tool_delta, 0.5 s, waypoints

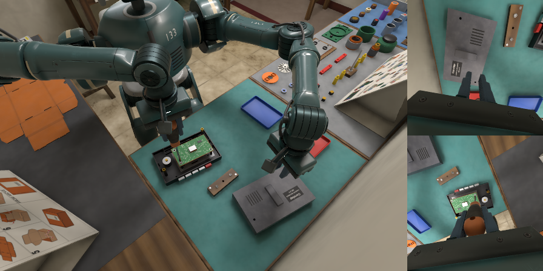R -105 470 329, 0 100 -1, -91 0 -41, 31. L 178 566 266, 0 100 0, -45 0 89, 18. Base. Camera 676, -4 83 56, 100 5 0

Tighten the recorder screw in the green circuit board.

R502502500503500369469 L500500500500500500500 B500500500
